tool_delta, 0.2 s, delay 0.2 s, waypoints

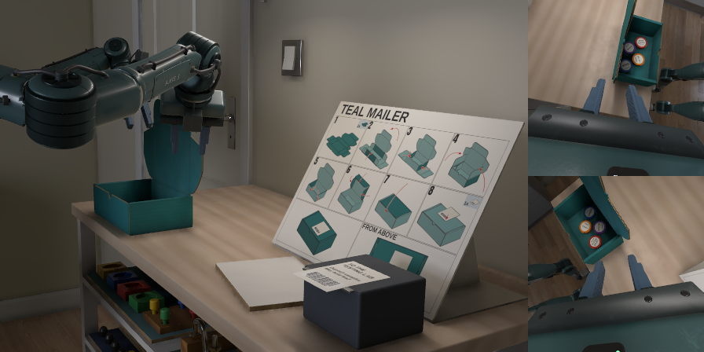R -138 172 1211, -14 81 57, 99 6 16, 39. L -293 165 1550, 34 77 -54, -85 0 -53, 36. Base. Camera 1204, 0 18 98, 100 -1 0

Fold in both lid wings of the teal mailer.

R521528507517505471496 L501500500499500501500 B500500500
